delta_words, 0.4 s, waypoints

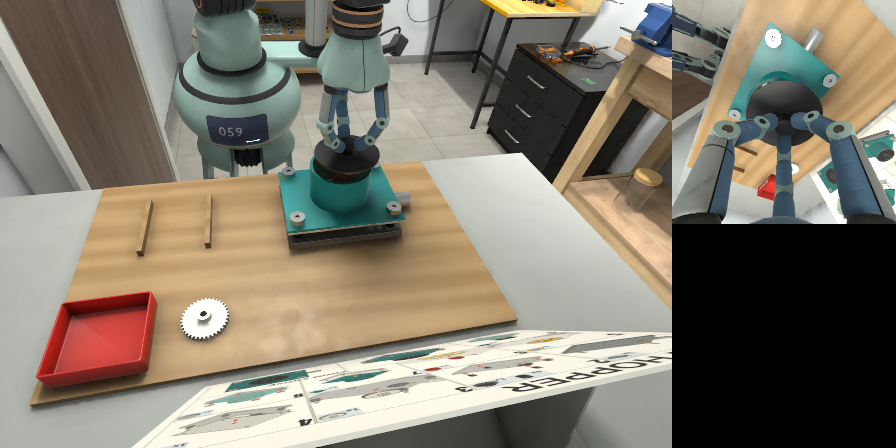R 32 304 482, 0 100 -1, 25 -1 -97, 18, tips 0 -17 146, 15 9 146, -14 8 146. Base. Camera 470, 3 71 71, 100 -5 0

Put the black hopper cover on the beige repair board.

R right 80 up 19 near 58 cw 27 close 15t500511495i486492492m515491492
